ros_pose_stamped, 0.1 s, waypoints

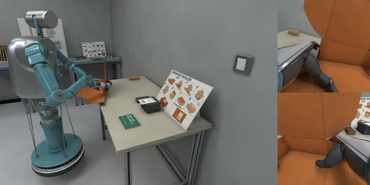R 467 -75 844, 18 65 -74, 96 -27 0, 49, tips 15 17 124, 21 81 126, 3 81 126. L 505 94 801, 14 -90 -41, -98 -8 -17, 96, tips 15 37 105, 22 -130 107, 4 -130 108. Base. Camera 309 -1383 1366, 33 86 -40, 93 -36 1
right_pose: {position: {x: 0.4671, y: -0.0746, z: 0.8435}, orientation: {x: -0.743, y: -0.564, z: -0.288, w: 0.216}}
right_gripper: {position: 0.0492}
right_thumb: {thumb_x: 0.0151, thumb_y: 0.0167, thumb_z: 0.1244}
right_index: {index_x: 0.0207, index_y: 0.0807, index_z: 0.1259}
right_middle: {middle_x: 0.0033, middle_y: 0.0812, middle_z: 0.1259}
left_pose: {position: {x: 0.5048, y: 0.0940, z: 0.8008}, orientation: {x: 0.586, y: -0.600, z: 0.445, w: 0.314}}
left_gripper: {position: 0.0960}
left_thumb: {thumb_x: 0.0147, thumb_y: 0.0372, thumb_z: 0.1049}
left_index: {index_x: 0.0215, index_y: -0.1299, index_z: 0.1069}
left_middle: {middle_x: 0.0039, middle_y: -0.1302, middle_z: 0.1080}
base: {forward: 0.0000, left: 0.0000, turn_left: 0.000}

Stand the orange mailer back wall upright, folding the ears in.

right_pose: {position: {x: 0.4454, y: -0.0630, z: 0.8503}, orientation: {x: -0.731, y: -0.582, z: -0.278, w: 0.222}}
right_gripper: {position: 0.0350}
right_thumb: {thumb_x: 0.0155, thumb_y: 0.0166, thumb_z: 0.1242}
right_index: {index_x: 0.0217, index_y: 0.0714, index_z: 0.1249}
right_middle: {middle_x: 0.0044, middle_y: 0.0739, middle_z: 0.1248}
left_pose: {position: {x: 0.5061, y: 0.0879, z: 0.7932}, orientation: {x: 0.584, y: -0.601, z: 0.456, w: 0.299}}
left_thumb: {thumb_x: 0.0006, thumb_y: 0.0310, thumb_z: 0.1092}
left_index: {index_x: 0.0216, index_y: -0.1299, index_z: 0.1070}
left_middle: {middle_x: 0.0039, middle_y: -0.1303, middle_z: 0.1079}
base: {forward: -0.0003, left: 0.0000, turn_left: 0.000}
